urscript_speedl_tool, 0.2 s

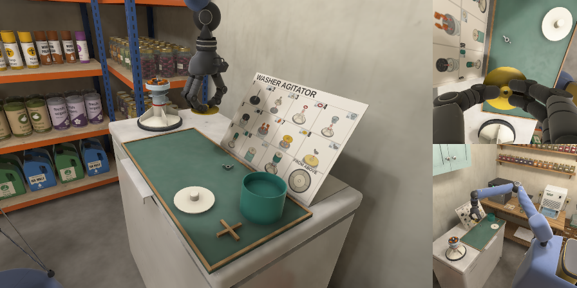R -24 273 783, 1 100 0, -77 1 -64, 14, tips 0 -20 158, 15 16 160, -15 17 160. Base. Camera 453, 2 46 89, 100 -4 0

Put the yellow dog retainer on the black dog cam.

speedl(in_tool([-0.219, -0.014, -0.080, -0.01, -0.02, 0.40]), a=5)
rq_move(255)
set_thumb([0.000, 0.000, 0.000])
set_index([0.000, 0.000, 0.000])
set_middle([0.000, 0.000, 0.000])
set_base([0.000, 0.000, 0.00])
